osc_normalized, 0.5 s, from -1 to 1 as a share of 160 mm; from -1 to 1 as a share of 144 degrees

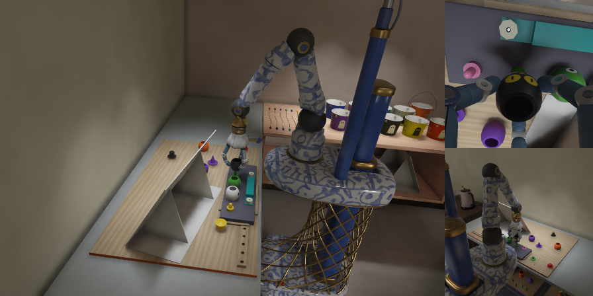R 351 71 107, -2 1 -100, 38 92 0, 48, tips 0 -32 146, 28 16 146, -27 16 146. Base. Camera 309 1219 787, 8 -88 -47, -99 -12 6

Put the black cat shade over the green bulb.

[0.005, -0.004, -0.133, 0.000, 0.000, 0.000, 0.54, 0.000, 0.000, 0.000, -0.006, -0.005, -0.002, -0.004, -0.005, 0.006, 0.000, 0.000, 0.000]
